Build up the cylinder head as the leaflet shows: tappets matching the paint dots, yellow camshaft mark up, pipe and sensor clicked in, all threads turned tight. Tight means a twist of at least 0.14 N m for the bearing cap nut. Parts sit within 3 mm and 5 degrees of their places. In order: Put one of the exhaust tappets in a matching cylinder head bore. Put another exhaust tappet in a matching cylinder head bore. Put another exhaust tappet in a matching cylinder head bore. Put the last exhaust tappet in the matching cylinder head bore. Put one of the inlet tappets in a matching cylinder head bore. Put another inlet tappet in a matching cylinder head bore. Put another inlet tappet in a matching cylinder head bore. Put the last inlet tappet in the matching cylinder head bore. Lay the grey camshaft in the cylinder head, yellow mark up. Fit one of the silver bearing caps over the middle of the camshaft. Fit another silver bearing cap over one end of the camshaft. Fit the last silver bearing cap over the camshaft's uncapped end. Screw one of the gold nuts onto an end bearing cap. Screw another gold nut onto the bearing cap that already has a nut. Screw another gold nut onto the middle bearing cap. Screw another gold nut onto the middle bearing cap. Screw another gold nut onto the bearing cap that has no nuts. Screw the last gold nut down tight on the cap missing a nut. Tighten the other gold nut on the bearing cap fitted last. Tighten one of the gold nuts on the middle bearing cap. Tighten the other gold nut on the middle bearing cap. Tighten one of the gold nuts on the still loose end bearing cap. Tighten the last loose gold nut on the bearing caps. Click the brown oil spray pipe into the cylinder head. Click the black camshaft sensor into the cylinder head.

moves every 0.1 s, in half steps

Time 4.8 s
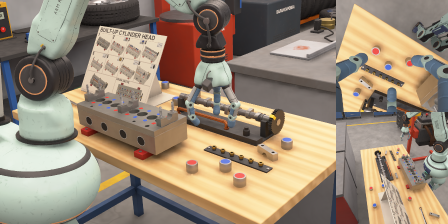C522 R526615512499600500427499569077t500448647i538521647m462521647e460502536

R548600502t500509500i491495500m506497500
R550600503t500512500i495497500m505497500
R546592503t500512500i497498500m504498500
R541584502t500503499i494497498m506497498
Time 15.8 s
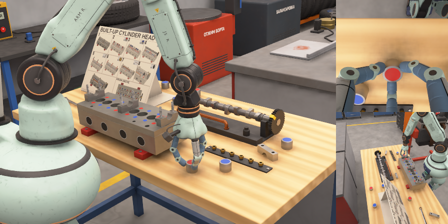C522 R510656535500600500471500596028t500479646i520511646m480511646e476513544

R500486500i478487487
R500464500t500518491
R496436501
R493412505500502500500t500520490i476486486m525486485
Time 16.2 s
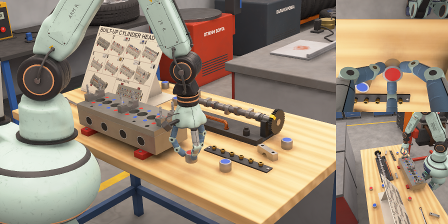C522 R509646535501600500471500596028t500479646i520511646m480511646e469508544

R483396511500504500500t500522488i473484483m528484482
R471390519501506502500t500524487i471483480m530483479
R453402530501510502500t500525486i470482479m532482478
R435420543501516502500
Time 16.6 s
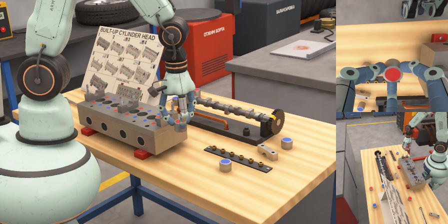C522 R501624541501600500478500598028t500479646i520511646m481511646e446497546

R419444557501520502500
R410468569501522502500
R412480579501524502500
R419484587501524502500
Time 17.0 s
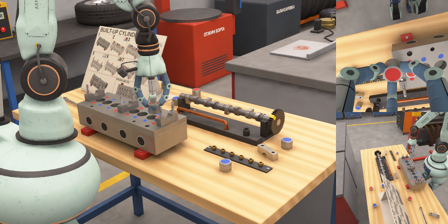C522 R483616556501600499495501600028t500480646i520511646m481511646e423492546

R430486596503524503500
R442486604503524503500
R452488609503524503500
R458492613503524503500
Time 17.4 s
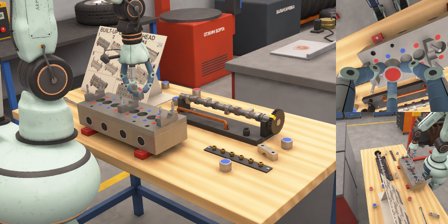C522 R471614579501600499513501599028t500480646i520511646m481512646e418491542

R466516600503520503500
R476552575503516501500
R486566550503510501500
R493560522
